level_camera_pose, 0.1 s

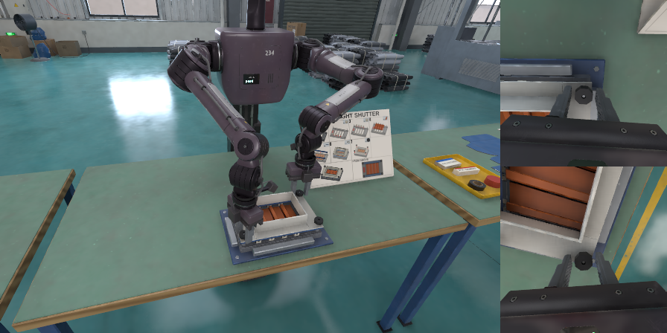R -1 576 531, 0 100 0, 58 0 -82, 38. L 196 578 736, 0 100 1, 98 0 19, 38. Base. Camera 1449, 2 54 84, 100 -3 0
R500644383500600500558500418038 L549644434500600501598500519038 B500500500

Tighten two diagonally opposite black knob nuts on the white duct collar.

R500644383500600500558500418000 L549644434500600500598500519000
